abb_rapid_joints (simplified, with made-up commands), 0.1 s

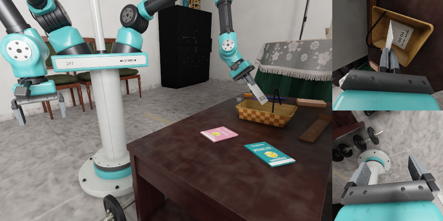R joints 8 58 122 -96 20 78, 546 -220 650, -1 0 -100, 18 -98 0, 94. L joints 37 51 104 7 -28 63, 544 620 667, 59 28 -76, -68 -33 -65, 3. Camera 1142 -54 822, -88 35 -32, 38 92 -4
T_ROB_R: MoveAbsJ [8.2,58.1,121.7,-96.3,20.0,77.7], v10, fine, tool0;
T_ROB_R: g_MoveTo 93.8;
T_ROB_L: MoveAbsJ [37.4,51.5,104.1,7.5,-27.8,63.1], v10, fine, tool0;
T_ROB_L: g_MoveTo 2.6;

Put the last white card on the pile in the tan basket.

T_ROB_L: MoveAbsJ [38.5,53.2,101.2,6.7,-26.1,62.8], v150, fine, tool0;
T_ROB_L: g_MoveTo 3.8;
